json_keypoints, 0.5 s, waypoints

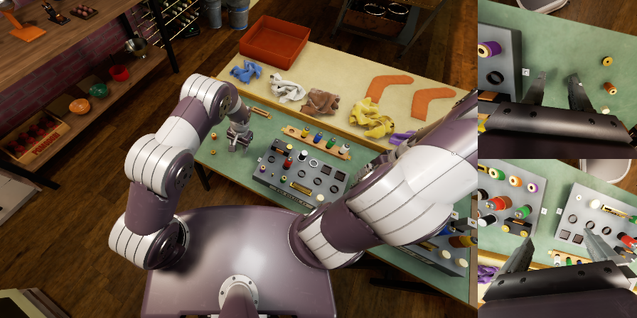R 263 -455 238, 1 -1 -100, 0 100 -1, 94. L 460 -6 109, 0 0 -100, 49 87 0, 44. Base. Head 0 62. Camera 7 -2 863, 47 0 -88, 0 -100 0
{"right": {"points": [262.5, -453.8, 357.9, 262.9, -511.9, 238.5, 263.5, -397.9, 237.4]}, "left": {"points": [460.3, -5.3, 229.2, 475.8, 21.9, 109.1, 444.8, -33.6, 109.4]}, "base": [0.0, 0.0, 0.000], "head": [0.000, 1.084]}

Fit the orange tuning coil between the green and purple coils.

{"right": {"points": [262.6, -454.0, 357.7, 262.9, -512.1, 238.2, 263.5, -398.1, 237.1]}, "left": {"points": [578.0, 123.6, 181.4, 594.1, 152.0, 61.6, 563.2, 96.5, 61.1]}, "base": [0.1, -0.1, 0.000], "head": [-0.002, 1.084]}
